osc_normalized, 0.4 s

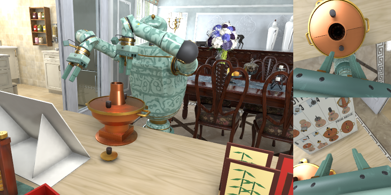R 633 -66 1043, 57 1 -82, 1 -100 0, 55. L 450 117 1081, 9 -3 -100, -12 -99 2, 43. Base. Camera 1098 810 1234, -73 -62 -28, -66 75 5

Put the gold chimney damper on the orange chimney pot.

[0.000, 0.000, 0.000, 0.000, 0.000, 0.000, 0.00, 0.387, 0.219, 0.105, -0.102, -0.272, -0.605, 0.16, 0.000, 0.000, 0.000]
